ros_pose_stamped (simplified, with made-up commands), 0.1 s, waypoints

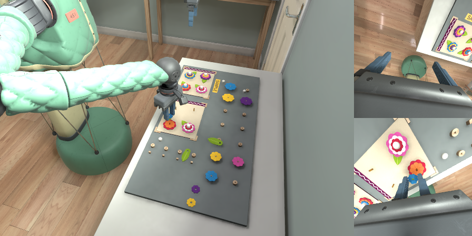R 671 -356 58, 1 1 -100, -44 -90 -1, 25. L 668 176 209, 0 0 -100, 0 -100 0, 110. Camera 838 -1007 739, -14 68 -72, 98 21 0
right_pose: {position: {x: 0.6710, y: -0.3559, z: 0.0579}, orientation: {x: -0.974, y: 0.227, z: -0.002, w: 0.005}}
right_gripper: {position: 0.0249}
left_pose: {position: {x: 0.6675, y: 0.1759, z: 0.2088}, orientation: {x: -1.000, y: 0.000, z: 0.000, w: 0.000}}
left_gripper: {position: 0.1100}

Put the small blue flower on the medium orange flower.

right_pose: {position: {x: 0.6667, y: -0.3608, z: 0.0556}, orientation: {x: -0.975, y: 0.222, z: -0.003, w: -0.001}}
right_gripper: {position: 0.0241}
left_pose: {position: {x: 0.6679, y: 0.1759, z: 0.2084}, orientation: {x: -1.000, y: 0.000, z: 0.001, w: 0.001}}
